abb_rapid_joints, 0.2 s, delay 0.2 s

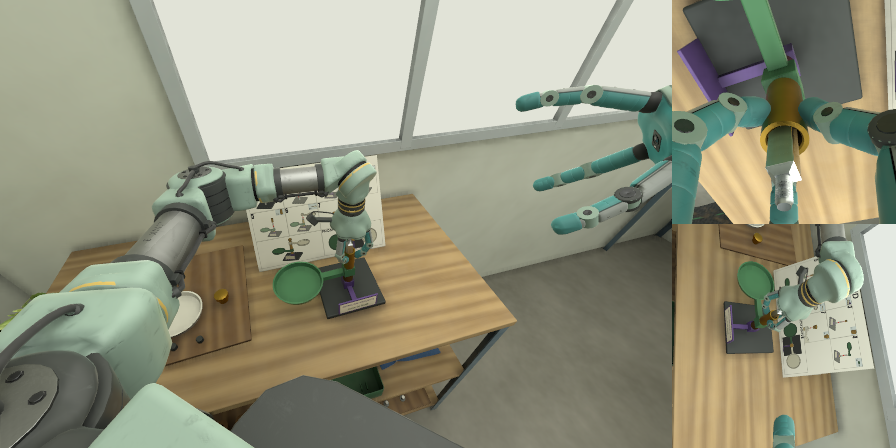R joints 81 35 -38 96 -95 106 -164, 464 -74 1353, -9 84 -54, 95 24 20, 142, tips 0 -82 147, 71 41 147, -71 41 147. L joints 78 37 -82 92 -136 110 72, 536 201 998, 1 0 -100, 60 80 0, 22, tips 0 19 146, 16 -9 146, -16 -9 146. Torso joints 478. Base. Head 25 42. Camera 102 36 1520, 67 31 -67, 42 -91 0
T_ROB_R: MoveAbsJ [81.3,35.1,-37.9,96.3,-94.6,106.4,-163.6], vmax, fine, tool0;
T_ROB_R: g_MoveTo 142.1;
T_ROB_R: Set_thumb [0.0,-81.8,146.7];
T_ROB_R: Set_index [70.7,40.8,146.7];
T_ROB_R: Set_middle [-70.7,40.8,146.7];
T_ROB_L: MoveAbsJ [77.6,36.7,-82.3,92.1,-135.7,109.6,72.4], vmax, fine, tool0;
T_ROB_L: g_MoveTo 21.5;
T_ROB_L: Set_thumb [0.0,19.0,145.5];
T_ROB_L: Set_index [16.0,-9.1,145.9];
T_ROB_L: Set_middle [-16.4,-9.5,145.9];
Set_torso [477.6];
Set_base [0.0,0.0,0.0];
Set_head [25.0,41.9];

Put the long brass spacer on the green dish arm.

T_ROB_R: MoveAbsJ [81.4,35.1,-38.0,96.2,-94.6,106.4,-163.8], vmax, fine, tool0;
T_ROB_L: MoveAbsJ [78.4,36.6,-82.4,92.2,-135.4,110.3,72.2], vmax, fine, tool0;
T_ROB_L: g_MoveTo 7.8;
T_ROB_L: Set_thumb [0.0,15.0,143.5];
T_ROB_L: Set_index [9.5,-6.1,143.5];
T_ROB_L: Set_middle [-10.4,-6.0,143.4];
Set_base [0.0,-0.2,0.0];
Set_head [25.2,41.9];
